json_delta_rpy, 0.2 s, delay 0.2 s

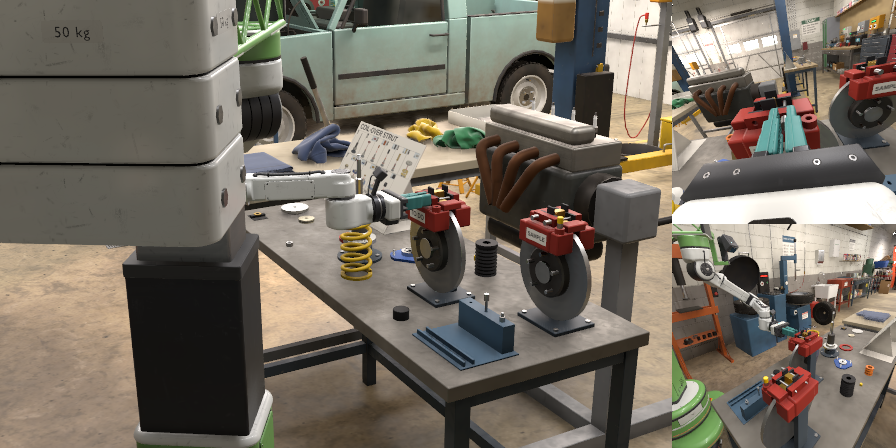R 764 -334 1034, 54 -84 -1, -84 -54 0, 10. Base. Camera -1291 -350 1665, 94 11 -32, 11 -99 -2

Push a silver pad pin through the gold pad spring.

{"arm": {"position": {"x": 0.4, "y": -0.3, "z": 0.0}, "grip": 0.00}}
